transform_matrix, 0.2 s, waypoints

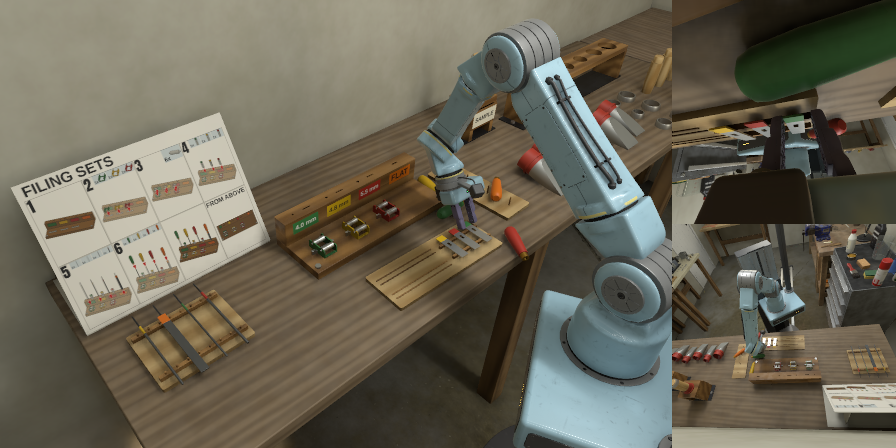R 380 -234 27, -43 25 -87, -48 -88 -1, 28. Camera 260 765 819, 31 -71 -63, -92 -39 -1
matrix: 0.761 -0.483 -0.433 0.380 -0.415 -0.876 0.247 -0.234 -0.498 -0.009 -0.867 0.027; gripper: 0.028

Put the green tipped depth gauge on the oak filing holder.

matrix: 0.755 -0.489 -0.437 0.380 -0.424 -0.872 0.244 -0.234 -0.500 0.001 -0.866 0.027; gripper: 0.000
